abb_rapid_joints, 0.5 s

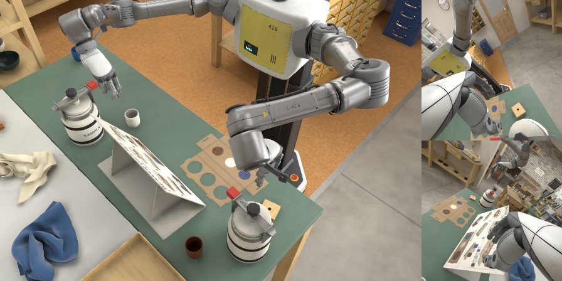R joints 62 58 -28 96 104 -89 -29, 650 -243 1184, 0 1 -100, 18 98 1, 35, tips 14 26 134, 25 77 136, 7 76 136, -11 43 71. L joints 105 64 -98 79 140 -113 -133, 591 349 1194, 1 0 -100, 98 17 1, 56, tips 13 -15 134, 26 -87 136, 7 -86 135, -11 -44 72. Torso joints 774. Base. Camera 1134 614 2046, -48 -42 -77, -65 76 0
T_ROB_R: MoveAbsJ [62.4,58.0,-27.7,96.4,104.4,-89.4,-28.9], vmax, fine, tool0;
T_ROB_R: g_MoveTo 34.7;
T_ROB_R: Set_thumb [14.5,25.6,133.9];
T_ROB_R: Set_index [25.4,76.6,135.9];
T_ROB_R: Set_middle [6.6,76.4,135.6];
T_ROB_R: Set_ring [-10.7,43.3,71.1];
T_ROB_L: MoveAbsJ [105.5,63.5,-97.6,78.8,139.9,-112.7,-133.0], vmax, fine, tool0;
T_ROB_L: g_MoveTo 55.6;
T_ROB_L: Set_thumb [12.7,-14.8,133.6];
T_ROB_L: Set_index [25.6,-86.8,135.5];
T_ROB_L: Set_middle [6.6,-86.3,135.2];
T_ROB_L: Set_ring [-10.7,-43.6,71.6];
Set_torso [774.5];
Set_base [0.0,0.0,0.0];

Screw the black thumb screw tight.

T_ROB_R: MoveAbsJ [62.4,58.0,-27.7,96.5,104.4,-89.3,-28.8], vmax, fine, tool0;
T_ROB_R: g_MoveTo 34.6;
T_ROB_R: Set_thumb [14.3,25.6,133.9];
T_ROB_R: Set_index [26.2,77.2,135.8];
T_ROB_R: Set_ring [-10.7,43.7,70.6];
T_ROB_L: MoveAbsJ [105.8,64.3,-97.2,79.9,140.6,-113.1,-132.2], vmax, fine, tool0;
T_ROB_L: g_MoveTo 55.7;
T_ROB_L: Set_thumb [13.0,-14.6,133.6];
T_ROB_L: Set_index [25.6,-86.9,135.5];
T_ROB_L: Set_middle [6.6,-86.4,135.3];
T_ROB_L: Set_ring [-10.7,-43.6,71.8];
Set_base [-0.1,0.0,0.0];
